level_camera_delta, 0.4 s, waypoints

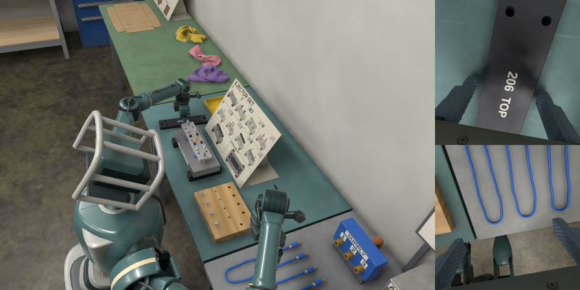R 173 893 532, 0 100 0, 40 0 -92, 110. L -120 1125 1373, 0 100 0, 26 0 -96, 76. Base. Camera 1140, 3 68 73, 100 -5 0

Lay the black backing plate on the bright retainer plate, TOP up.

R500500500 L500500500500500500460 B500500500
